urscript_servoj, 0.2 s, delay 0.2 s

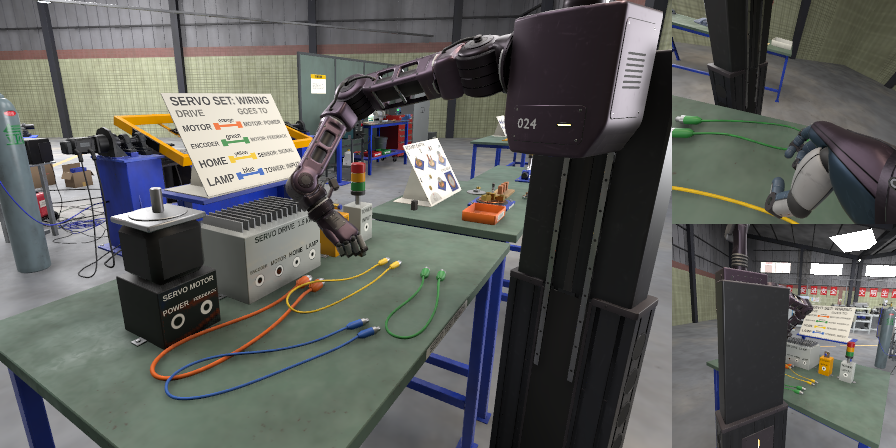R joints 61 77 -107 90 122 -66 -91, 243 -352 122, -41 -11 -91, -7 99 -8, 16, tips 14 19 91, 14 60 91, 5 37 63, -8 34 55, -18 33 50. Torso joints 869. Base. Camera 808 360 471, -56 -78 -29, -81 59 -1
servoj([1.0641, 1.3398, -1.8643, 1.5728, 2.1311, -1.1473, -1.5933])
rq_move(203)
set_thumb([0.014, 0.019, 0.091])
set_index([0.014, 0.060, 0.091])
set_middle([0.005, 0.037, 0.063])
set_ring([-0.008, 0.034, 0.055])
set_little([-0.018, 0.033, 0.050])
set_torso([0.869])
set_base([0.000, 0.000, 0.0000])

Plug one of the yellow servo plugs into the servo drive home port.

servoj([0.9466, 1.3451, -2.0037, 1.3740, 2.1751, -1.1330, -1.9815])
rq_move(202)
set_thumb([0.014, 0.020, 0.091])
set_ring([-0.009, 0.034, 0.055])
set_base([0.000, 0.000, 0.0002])
